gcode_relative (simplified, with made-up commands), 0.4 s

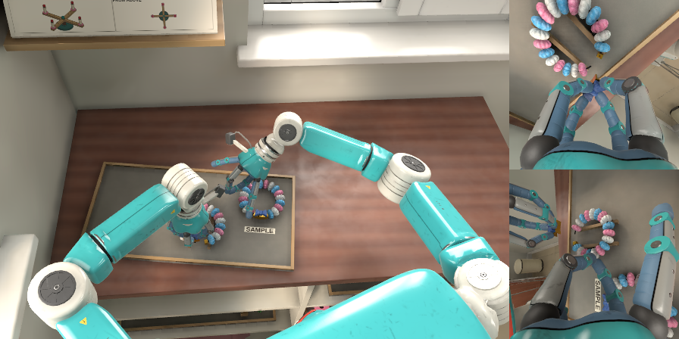R 542 6 112, -7 73 -68, 7 -68 -73, 0, tips 0 -5 122, 86 0 116, 0 5 122, -86 0 117. L 473 135 100, 1 0 -100, -49 -87 -1, 26, tips 0 19 123, 11 0 122, 0 -21 122, -11 0 123. Base. Camera -18 250 1080, 50 -28 -82, -43 -90 4

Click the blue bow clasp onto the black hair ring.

T2 G91 G1 X-2.1 Y-2.7 Z-8.1 A-3.0 B-5.2 C1.1 S11.7
